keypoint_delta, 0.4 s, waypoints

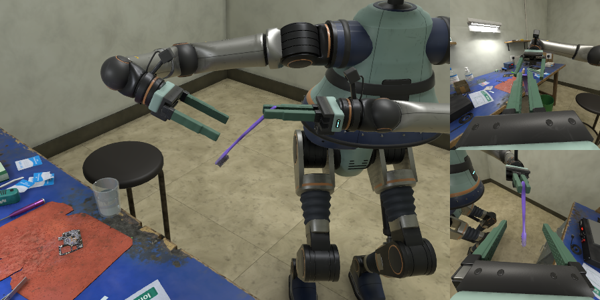R -21 438 813, 88 42 -22, -20 -10 -97, 79. L 81 404 807, -100 -7 -3, -3 -1 100, 10. Camera 638, -1 52 85, 100 2 0

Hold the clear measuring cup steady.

R446513530500511449446523458 L485488504499513488499513507
